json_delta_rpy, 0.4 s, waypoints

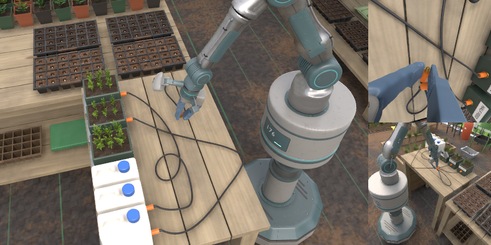R 494 -215 918, 21 -18 -96, 83 -48 27, 13. Base. Camera 967 598 1973, -34 -56 -76, -86 52 0

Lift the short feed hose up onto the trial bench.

{"arm": {"position": {"x": 4.5, "y": 51.9, "z": -30.3}, "rotation": {"roll": -0.3, "pitch": 2.5, "yaw": 2.8}, "grip": 0.00}, "base": {"forward": 0.0, "left": -0.1, "turn_left": 0.0}}
